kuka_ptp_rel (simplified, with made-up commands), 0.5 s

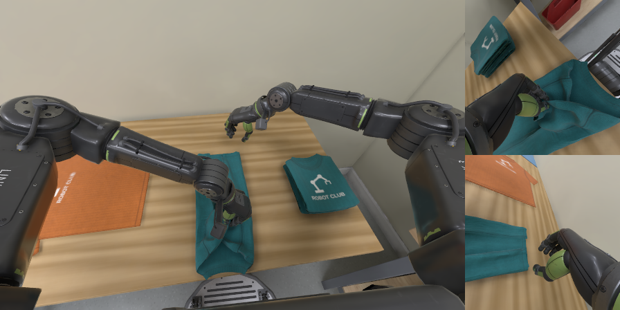R joints 85 34 -95 83 97 -41 -17, 570 -68 130, 5 6 -100, 50 86 8, 33, tips 15 23 124, 21 71 125, 4 71 126, -12 72 121, -28 74 109. L joints 92 15 -117 115 75 -49 15, 301 -15 43, 0 34 -94, 0 94 34, 0, tips 16 -41 125, 22 -55 127, 3 -50 125, -13 -50 122, -28 -51 110. Torso joints 428. Base. Head -5 50. Camera 101 -8 593, 64 -6 -77, -9 -100 0

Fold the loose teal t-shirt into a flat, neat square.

R: PTP_REL {A1 1.15, A2 -0.83, A3 -1.15, A4 -0.52, A5 -2.08, A6 -0.16, A7 4.74}
R: GRIP(35.5)
L: PTP_REL {A1 -4.40, A2 6.33, A3 0.55, A4 2.62, A5 -11.20, A6 9.50, A7 4.89}
L: GRIP(37.1)
L: SET_thumb({thumb_x -0.6, thumb_y 24.2, thumb_z 2.7})
L: SET_index({index_x -0.4, index_y -18.8, index_z 0.3})
L: SET_middle({middle_x 0.7, middle_y -19.0, middle_z 0.6})
L: SET_ring({ring_x 1.5, ring_y -14.2, ring_z -2.1})
L: SET_little({little_x 1.4, little_y -14.5, little_z -1.2})
SET_torso({t1 -3.5})
